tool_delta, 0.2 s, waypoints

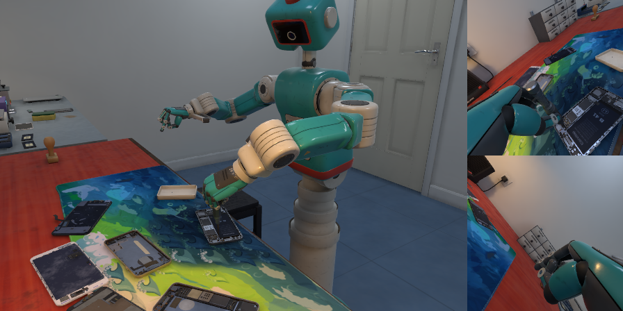R -206 244 984, -56 74 -38, -61 -67 -42, 0, tips 14 29 53, 12 32 82, 4 29 49, -6 27 43, -15 25 40. L -32 275 568, -9 89 45, 98 0 20, 3, tips 12 -22 83, 11 -42 83, 4 -29 43, -6 -27 38, -14 -27 34. Camera 1108, 0 31 95, 100 1 0

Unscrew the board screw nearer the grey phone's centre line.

R500500500t500500500i500500500m500500500r500500500l500500500 L499500502500500500497t501489497i501511497r500500500l500500500
